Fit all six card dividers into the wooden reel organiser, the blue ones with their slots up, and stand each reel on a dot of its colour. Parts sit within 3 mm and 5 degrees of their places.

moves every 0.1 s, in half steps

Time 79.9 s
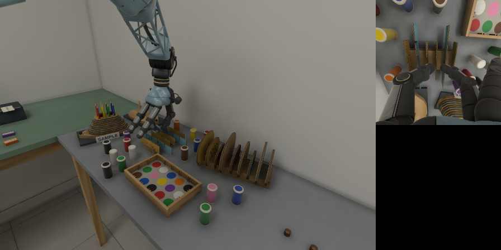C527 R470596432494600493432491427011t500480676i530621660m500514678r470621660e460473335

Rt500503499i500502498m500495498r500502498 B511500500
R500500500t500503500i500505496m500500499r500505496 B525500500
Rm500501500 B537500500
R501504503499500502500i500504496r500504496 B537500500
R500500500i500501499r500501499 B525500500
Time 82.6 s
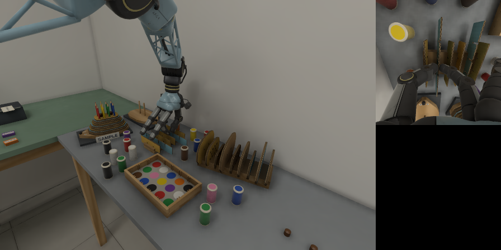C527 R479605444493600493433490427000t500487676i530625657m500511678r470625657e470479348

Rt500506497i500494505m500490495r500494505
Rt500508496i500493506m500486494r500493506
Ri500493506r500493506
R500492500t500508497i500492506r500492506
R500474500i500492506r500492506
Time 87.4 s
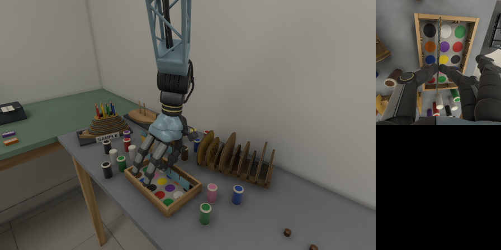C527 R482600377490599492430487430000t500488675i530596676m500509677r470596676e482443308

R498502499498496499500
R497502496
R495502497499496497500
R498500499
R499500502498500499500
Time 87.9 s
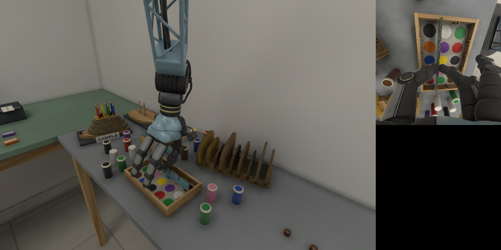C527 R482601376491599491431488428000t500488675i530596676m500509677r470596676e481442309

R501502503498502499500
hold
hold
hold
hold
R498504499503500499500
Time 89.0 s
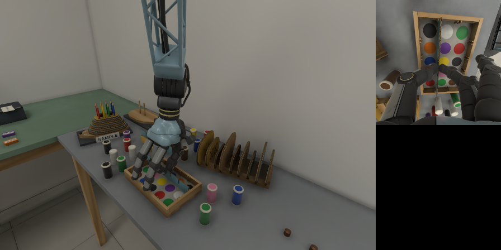C527 R482604377493599492431489429000t500488675i530596676m500509677r470596676e481444311

R499508502
R500504500
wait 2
Rt500506497i500499500m500491496r500499500
Rt500502499m500497499
Rt500499500i500501500m500501500r500501500
Ri500501500r500501500
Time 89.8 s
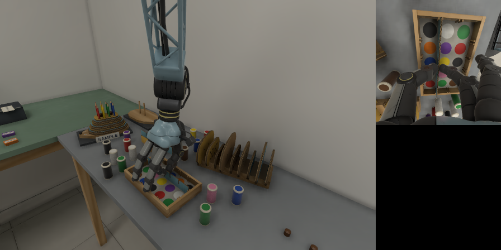C527 R481605377493599492431489429000t500488675i530595676m500511677r470595676e481444312

Rt500499500
Rt500499500m500501500
Rt500496500m500503500
Rt500494500i500509495m500506500r500509495
Rt500494500i500517490r500517490
Ri500517490r500517490
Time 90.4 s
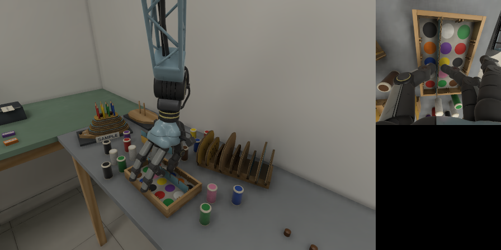C527 R481605377493599492431489429010t500482675i530603672m500516677r470603672e481444312

R500496500t500498501i500516489r500516489
R500480500i500513490r500513490
R498462504i500510492r500510492
R493448519i500507495r500507495
R486448542
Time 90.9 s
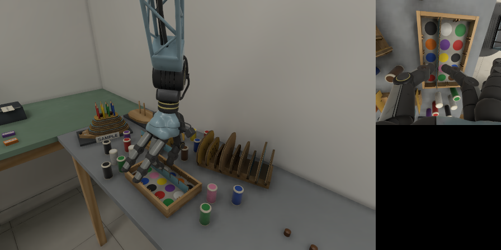C527 R481597379493599492431489429014t500480676i530624657m500517678r470624657e479441310

R477458573500498500500i500501499r500501499
R470470595
R467484606i500502498r500502498
R465494610
R463500609503498499500
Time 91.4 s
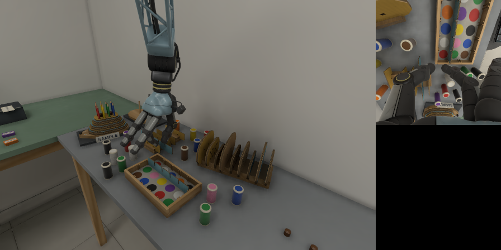C527 R473592404493599492431489428014t500480676i530623659m500517678r470623659e475445321

R464504607503498499500
R468510600m500500501
R471520589
R479528570501498498500
R484532550
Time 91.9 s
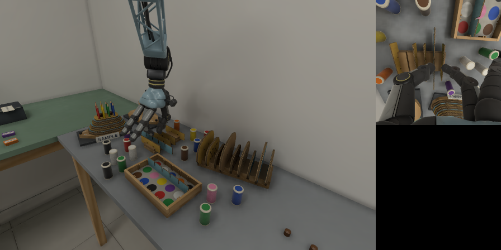C527 R466596426493599492432489427014t500480676i530623659m500518678r470623659e469457337

R491528527503498499500
R496524512
R502512501
hold
hold
hold
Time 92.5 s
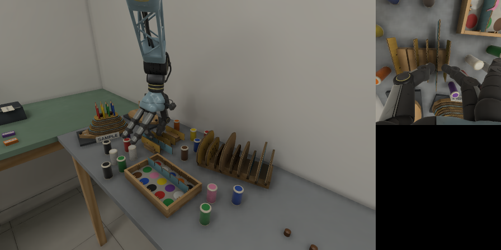C527 R465600428493600493433490427014t500480676i530623659m500518678r470623659e469461341

hold
Rt500502500i500502498m500497500r500502498
Rt500503499i500501499m500496498r500501499
Rt500506498i500499501m500491497r500499501
Rt500501500i500502498m500499500r500502498
R500502500t500503499i500502498m500496499r500502498
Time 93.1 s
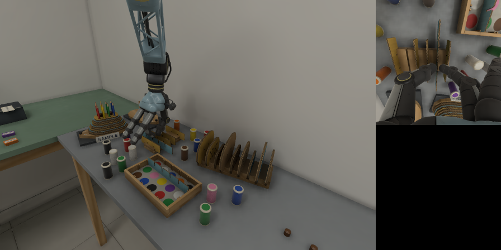C527 R465600428493600493433490427004t500484675i530622660m500511677r470622660e469461341

R500512500t500499501i500503497m500503502r500503497
R500522500i500504496r500504496
R500524500m500503501
R500520500
hold
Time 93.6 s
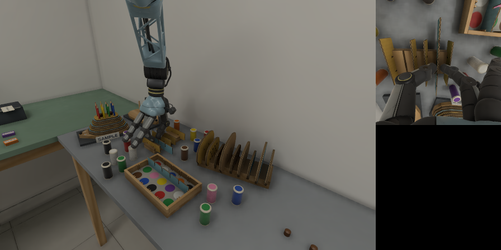C527 R465605428494600493433490427005t500485675i530622660m500513678r470622660e469464342

hold
hold
Rt500502501i500503497m500498501r500503497
Rt500504501m500497501
Rm500496500
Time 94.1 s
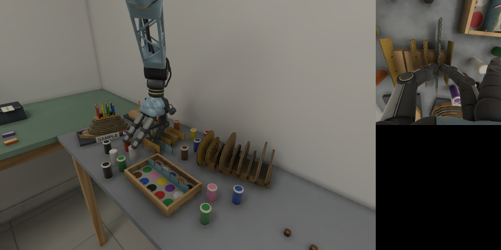C527 R465605429494600493433490427001t500487676i530621660m500511678r470621660e469464342

R500502500t500502500m500495500
Rt500503498i500503497m500494497r500503497
Rt500506497i500499500m500489495r500499500
Rt500509496i500495504m500486493r500496504
Rt500509496i500494505r500494505
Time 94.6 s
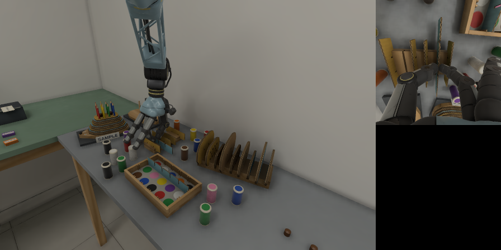C527 R465605429493600493433490427000t500488676i530616664m500509678r470617664e469464342

R500490500t500510496i500495504m500486494r500494504
R500472500t500509496i500496503r500494504
R502448496r500495504
R501432489i500497502r500493504
R505430467
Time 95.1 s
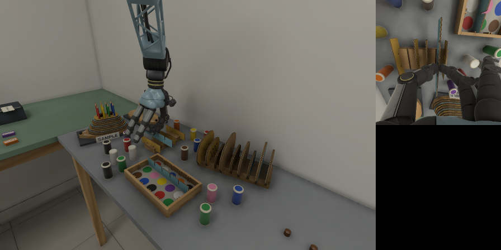C527 R465597428494600493432491427000t500488675i530609669m500509678r470608670e468458339

R510438436501500503500
R517458408501502503500i500499500r500495503
R521480392i500499501r500494503
R519496386499502502500i500497501
R517500386501502503500i500496502
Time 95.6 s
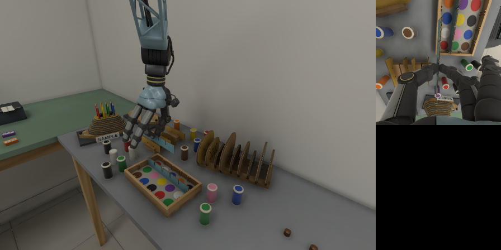C527 R469588403493600494432491428000t500488675i530606671m500509678r470598675e472442322

R520500385r500497501
R520500385i500495503r500497501
R519504391499500502500
R517508399501502503500
R514518418
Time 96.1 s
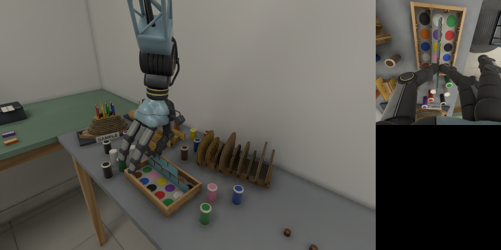C527 R474589376491600497431492428000t500488675i530600675m500509678r470595676e475432304

R509532442
R504538469499500502500
R503532486
R501518494
R500508500
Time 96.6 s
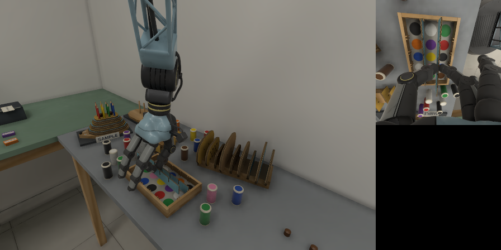C527 R475596369490599496431491428000t500488675i530600675m500509678r470595676e478434302

hold
R500500500
hold
hold
hold
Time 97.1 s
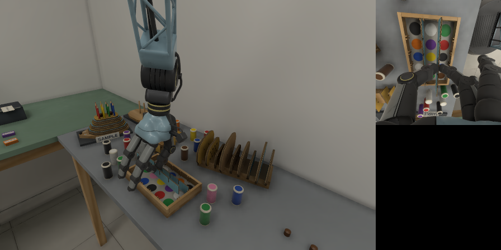C527 R475596369490599496431491428000t500488675i530600675m500509678r470595676e478434302

hold
hold
hold
R502508501498500504500
R504514502495500506500
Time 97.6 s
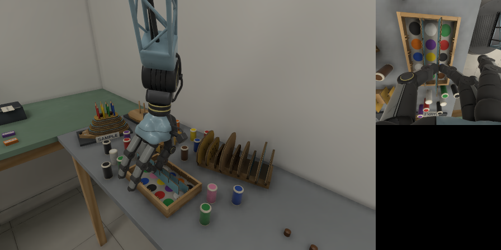C527 R475596369490599496431490428000t500488675i530600675m500509678r470595676e479435302

R504516502
R500508500
R496502496
R496502496
R496502496
